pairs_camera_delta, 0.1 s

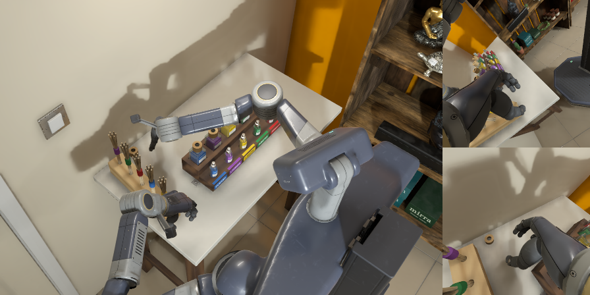R -230 -25 1591, -37 57 73, 11 -75 65, 55, tips 15 12 124, 24 82 125, 6 82 126, -10 41 66, -21 39 59. L -117 218 1382, -1 60 80, -77 51 -39, 41, tips 15 -19 124, 24 -75 125, 6 -75 125, -10 -41 66, -21 -39 60. Base. Camera 1382, 1 -60 -80

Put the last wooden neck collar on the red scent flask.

R: position x=-48 y=+7 z=+37 rotation rx=+2.6 ry=-6.4 rz=+0.4 grip=+1 thumb thumb_x=+0 thumb_y=+0 thumb_z=+0 index index_x=+0 index_y=+0 index_z=+0 middle middle_x=+0 middle_y=+0 middle_z=+0 ring ring_x=+0 ring_y=+0 ring_z=+0 little little_x=+0 little_y=+0 little_z=-1 | L: rotation rx=+0.0 ry=+0.1 rz=+0.0 grip=+1 thumb thumb_x=+0 thumb_y=+0 thumb_z=+0 index index_x=-1 index_y=+1 index_z=+0 ring ring_x=+0 ring_y=+0 ring_z=+0 little little_x=+0 little_y=+0 little_z=+0 | base forward=+0 left=+0 turn_left=+0.0
